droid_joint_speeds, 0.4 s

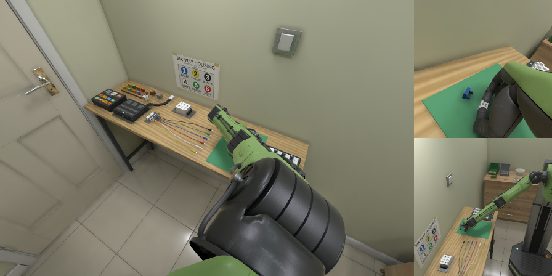R joints 24 45 38 -86 126, 327 -687 798, 4 -22 -98, -86 -50 8, 3, tips 18 33 106, 18 59 108, 6 44 67, -10 41 59. Torso joints 737. Head -55 48. Camera 95 -64 1490, 38 -55 -74, -82 -57 0

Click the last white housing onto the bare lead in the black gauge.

[0.00, -0.01, -0.02, 0.02, 0.01, 1.00, 0.000, -0.006, 0.002, 0.000, 0.004, 0.002, 0.000, 0.003, -0.005, 0.000, 0.003, -0.002, 0.069, 0.00, 0.00]
